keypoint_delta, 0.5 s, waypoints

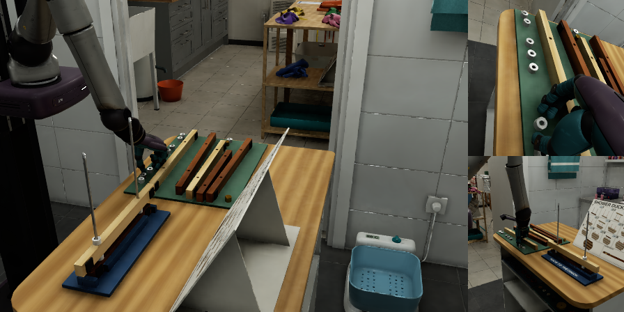R -252 663 1285, -8 99 9, 72 0 69, 27, tips 15 26 124, 24 67 125, 6 67 125, -10 40 66, -22 39 60. Base. Camera 689, 0 44 90, 100 0 0

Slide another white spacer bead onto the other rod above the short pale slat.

R500503500506499506494499494t500504500i500496500m500496500r500500500l500500499 B500500500
